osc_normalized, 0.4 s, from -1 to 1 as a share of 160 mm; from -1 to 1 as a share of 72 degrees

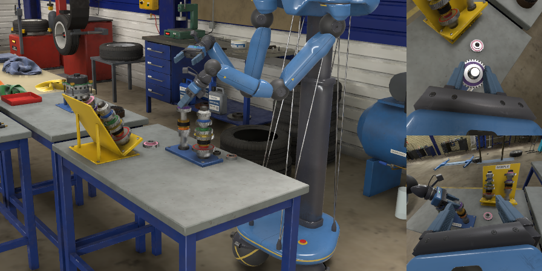R 460 -357 394, 91 28 -31, 30 -95 0, 94. L 600 -186 235, 30 -55 -78, -88 -48 0, 43. Base. Camera 2038 1685 815, -61 -73 -30, -77 64 1

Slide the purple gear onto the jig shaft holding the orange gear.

[0.000, 0.000, 0.000, 0.000, 0.000, 0.000, -1.00, 0.000, -0.002, -0.220, 0.000, 0.000, 0.000, 0.29, 0.000, 0.000, 0.000]
